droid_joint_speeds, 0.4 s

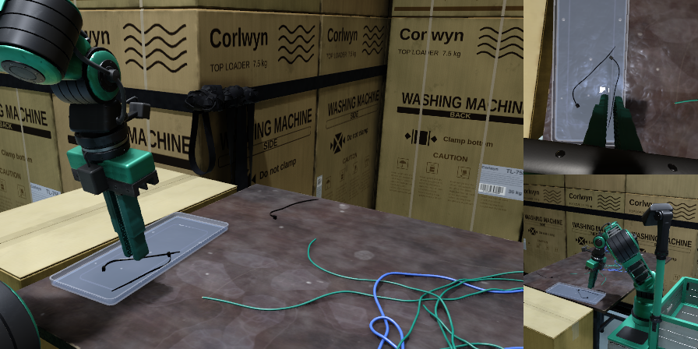R joints 83 -52 44 145 -67 42 -167, 563 33 50, 22 0 -98, 0 -100 0, 10. Camera 101 -509 383, 79 53 -29, 56 -83 1

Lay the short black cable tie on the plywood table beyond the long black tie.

[0.12, 0.03, 0.19, 0.05, 0.07, -0.14, -0.09, 0.92]
